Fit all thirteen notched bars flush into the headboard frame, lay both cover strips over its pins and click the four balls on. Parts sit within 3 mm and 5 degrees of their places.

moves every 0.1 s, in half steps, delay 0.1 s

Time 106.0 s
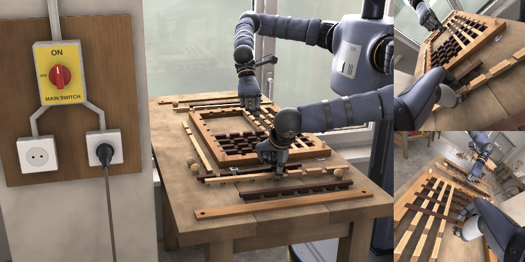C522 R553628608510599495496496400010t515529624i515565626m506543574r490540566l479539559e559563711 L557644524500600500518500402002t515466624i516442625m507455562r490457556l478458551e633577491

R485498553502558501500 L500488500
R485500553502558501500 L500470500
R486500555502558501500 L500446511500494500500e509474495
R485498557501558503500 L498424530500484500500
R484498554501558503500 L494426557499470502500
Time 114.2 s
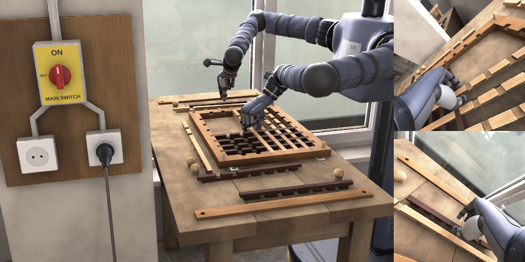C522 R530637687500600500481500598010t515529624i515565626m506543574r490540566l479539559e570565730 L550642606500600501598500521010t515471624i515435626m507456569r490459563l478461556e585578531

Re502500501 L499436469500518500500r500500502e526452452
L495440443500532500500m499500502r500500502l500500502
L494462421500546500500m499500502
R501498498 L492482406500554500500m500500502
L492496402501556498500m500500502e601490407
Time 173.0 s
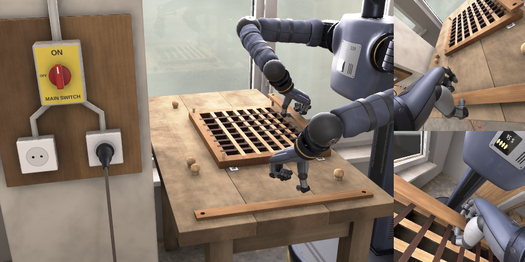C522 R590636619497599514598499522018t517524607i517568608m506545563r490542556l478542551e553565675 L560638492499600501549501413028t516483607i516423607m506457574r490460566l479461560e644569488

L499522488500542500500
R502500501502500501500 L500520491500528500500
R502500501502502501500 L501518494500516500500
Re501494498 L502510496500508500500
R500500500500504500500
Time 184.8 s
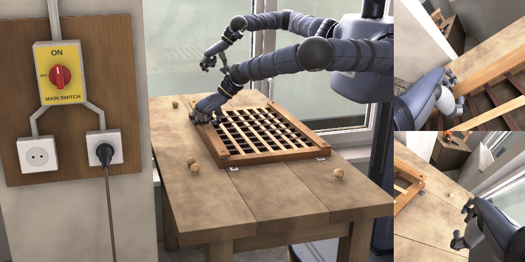C522 R522614701500600500401500489029t516516607i516577608m506543574r490540566l479539560e607568757 L510637602496599512598502521018t516476607i517432608m507455563r490457556l478458551e582562539

L500512500490500498500
L500512500492500499500
L502508501494500499500
L500506500496500500500
L498506499496500500500e497494512
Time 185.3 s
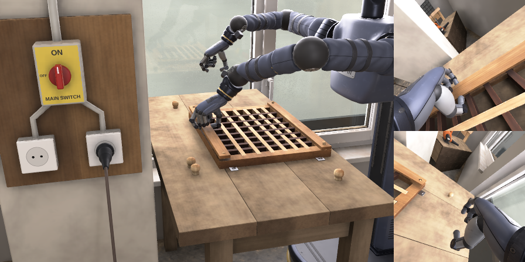C522 R522614701500600500401500489029t516516607i516577608m506543574r490540566l479539560e607568757 L510640601497600504598502521018t516476607i517432608m507455563r490457556l478458551e580563543

L500506500494500499500
L502506501494500499500
L502508501493500497500
L499506502493500497500
L500502500
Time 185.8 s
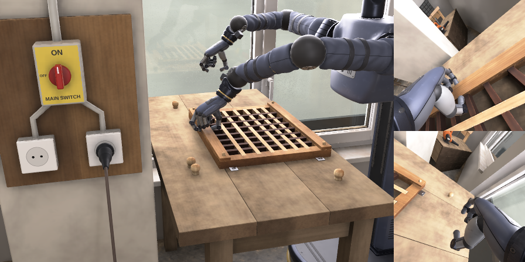C522 R522614701500600500401500489029t516516607i516577608m506543574r490540566l479539560e607568757 L510642601499600498598501521018t516476607i517432608m507455563r490457556l478458551e579563546

L502500501
hold
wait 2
Rt500500501i500501502m500500501
Rt501496508i500507510m499501512
Rt502487515i502518516m498514535
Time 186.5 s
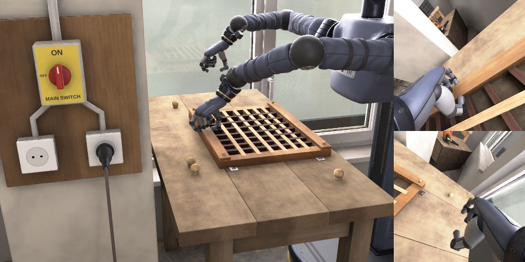C522 R522614701500600500401500489030t516516608i516578609m506543575r490540566l479539560e607568757 L510643601499600497598502521018t516476607i517432608m507455563r490457556l478458551e579563547

Rt499477515i504524513m499537547
Rt498478508i506519506m501558537
Rt499485502i506509501m502545517
Rt499494499i504503500m502528502
Rt500497500m500512500
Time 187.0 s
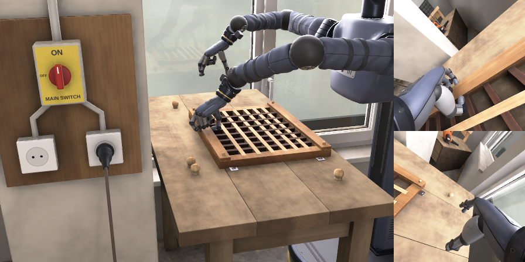C522 R522614701500600500401500489096t516490624i522605624m506598626r490540566l479539560e607568757 L510643601499600497598502521018t516476607i517432608m507455563r490457556l478458551e579563547

Rm500507500
Rt500498500
hold
R493502497500504500500t500513501i500492501m500492500 L500500500t500497499i501504499
R477506492500512500500t500512501i500488501m500488500 Lt501500500i500501500
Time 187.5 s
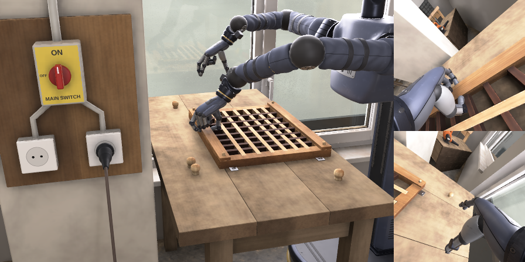C522 R521614701500600500401500489096t515487623i523606624m506606625r490540566l479539560e607568757 L510643601499600497598502521018t516476607i517432608m507455563r490457556l478458551e579563547

R456514485500520500500t500514501i500487500m500488500 Lt500502500i500498500
R440520477500528500500i500489500m500488500e434468466 Lt499503500i499497500
R428524474500534500500t500509501i500488500m500488500e419462450 Lt499505500i499496499
R421526471502538501500t500504499i500487500m500488500 Lt498507500i499493499m500501503r500501502l500501501
R417526469502540501500i500488500m500488500 L501490498t499505500m500501506r500504504l501503503
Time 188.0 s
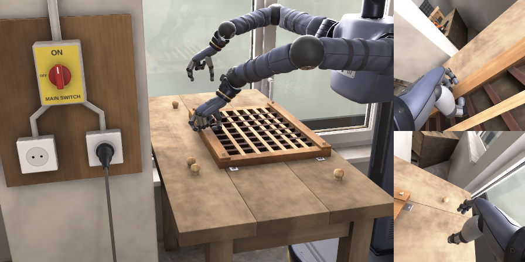C522 R506619696501600500401501514064t515506626i523585625m506586625r490540566l479539560e592561749 L510643602499600497598502521024t516480607i517428608m507455563r490457556l478458551e579563547

R415526468499540502500t500506499i500494500m500489500 L501474498t500502500r500501505l500501504
R421530471499538502500t500509499i500495500m500495500 L497452488m500500506r500501503l501502504
R428534474501534503500t500510500i500497500m500496500e431502419 L492434468m500500505r500499505l501501506
R444536479502528501500t499500500i500499500 L489432451m500501505
R461538485502520501500t500503500i500496500m500495499r500500499l500500499 L488444440e523468460
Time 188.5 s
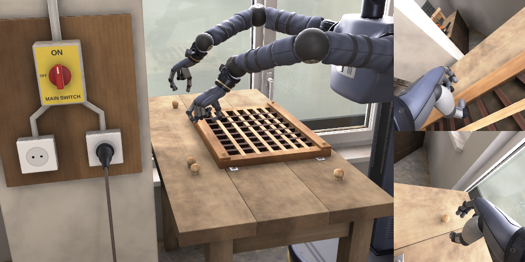C522 R484628688500600500412500548044t515515624i523574625m506575625r490540566l479539560e570559728 L509631597499600497598502521029t516484607i516423607m507456572r490459562l479461557e581558544

R477536492499512502500t500503500i500499500m500499500r499500500l500499500 L487458441r500500502e520474465
R490530498t500505500 L490470454
R497520501500502500500t500502500i501500500m500501500 L495482472r500501501
Rt500505499i500497499m500498499r500500499l500500499 L499492488r500501501
Rt500502500i500501500m500501500r501500500l500501500 L499498497
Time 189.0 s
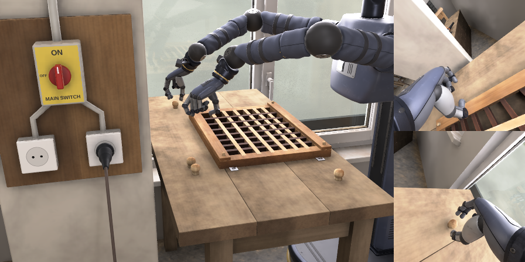C522 R480636687500600500416500555040t515518625i524573625m506573625r490540566l479539560e563563719 L506622585499600497598502521029t516484607i516423607m507457574r490459565l479461559e586552535

Ri500501500
Rr500500501
R502500501
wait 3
Lt501500501i500499502m500500501
Lt502504508i500493511m499499512
Lt503514515i502483517m498486535
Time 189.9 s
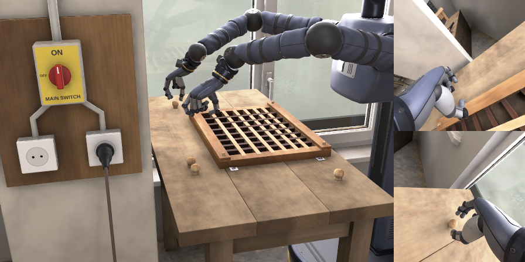C522 R480636687500600500416500555039t515520625i524573625m506574625r490540566l479539560e563563719 L506622585499600497598502521029t516484608i516422609m506457575r490460566l479461559e586552535

Lt499523515i505476514m499463547
Lt497524508i507481506m501442538
Lt499515502i506493501m502455517
Lt499507499i504497499m501472502
Lm500488499
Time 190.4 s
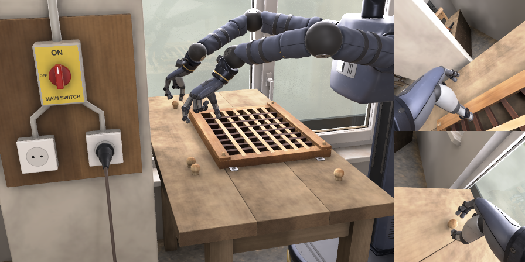C522 R480636687500600500416500555039t515520625i524573625m506574625r490540566l479539560e563563719 L506622585499600497598502521096t516511623i523396625m506403626r490460566l479461559e586552535

hold
Li500499500
L499500493500506500500t500491501i500512501m500511500
L496500479499514502500t500489501i500516501
L494504460500522500500t500487501m500512500
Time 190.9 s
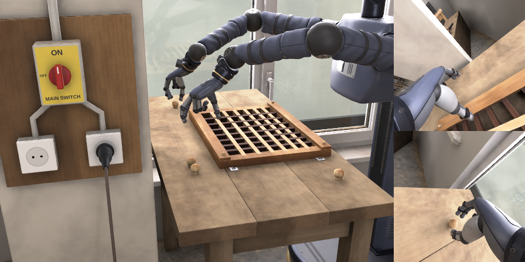C522 R480636687500600500416500555039t515520625i524573625m506574625r490540566l479539560e563563719 L506622584499600497598502517092t515508624i524401626m506400625r490460566l479461559e586552534

L488508444501532498500t500488500i500511500m500512500
L484510434503538499500t500488500i500513500m500512500
L483510426503542499500t500487500i500513500m500512500
L483512422501544498500t500488500i500511500m500512500e523534458
L481512421500546500500t500489500i500505500m500507500e519536467
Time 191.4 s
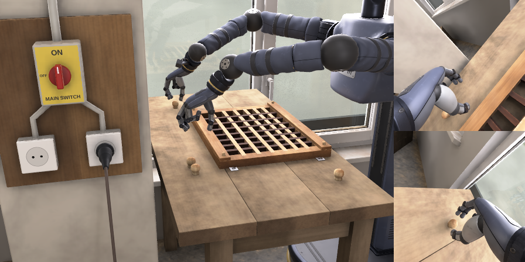C522 R480636687500600500416500555039t515520625i524573625m506574625r490540566l479539560e563563719 L502624566499600499599500484053t515489624i524422625m506418625r490460566l479461559e592558521

L482514424500544500500t500497500i500504500m500505500
L484518429500542500500t500498500m500503500
L489528442500534500500m500501500
L492534459500524500500t500494499i499503499m500503499r500500499l500500499
L495534476500516500500t500499500i500501500m500501500r499500500l500500501
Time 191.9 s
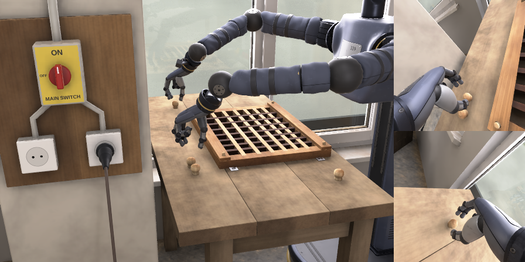C522 R480636687500600500416500555039t515520625i524573625m506574625r490540566l479539560e563563719 L498630548500600500587500450040t515482624i524427625m506426625r490460566l479461559e595571516

L498528490t500495499i500502500m500503499r500500499l500500499
L499518497498502499500t500501500i500498500m500500501r500500501l500500501
L500508500i500499500
hold
hold
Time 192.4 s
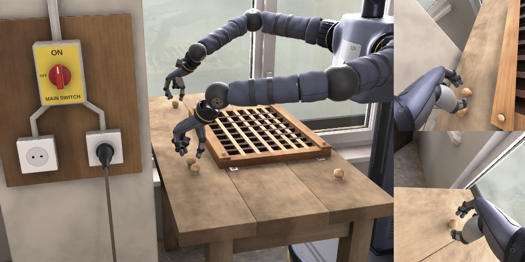C522 R480636687500600500416500555039t515520625i524573625m506574625r490540566l479539560e563563719 L497636546500600499584500445038t515480624i524427625m506427626r490460566l479461560e593577518

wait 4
L499498502
hold
hold
hold
L501512498
L501524498
